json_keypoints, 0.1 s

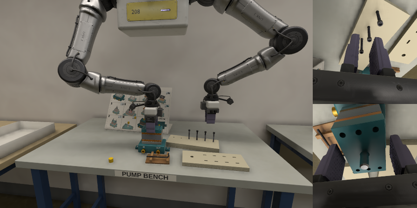R 89 -3 973, 0 0 -100, -100 2 0, 72. L 5 276 990, 0 0 -100, 100 7 0, 20. Base. Camera 817 111 1240, -97 -13 -21, -13 99 -1
{"right": {"points": [88.6, -3.0, 1093.0, 135.0, -3.8, 973.2, 43.1, -1.6, 972.8]}, "left": {"points": [4.6, 275.7, 1110.1, 24.5, 277.2, 990.1, -15.1, 274.3, 990.1]}, "base": [0.0, 0.0, 0.000]}

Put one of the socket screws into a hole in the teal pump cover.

{"right": {"points": [88.7, -3.2, 1108.5, 135.1, -4.0, 988.7, 43.3, -1.8, 988.3]}, "left": {"points": [8.0, 249.9, 1108.9, 27.9, 251.2, 989.0, -11.7, 248.3, 988.9]}, "base": [0.0, 0.1, 0.000]}
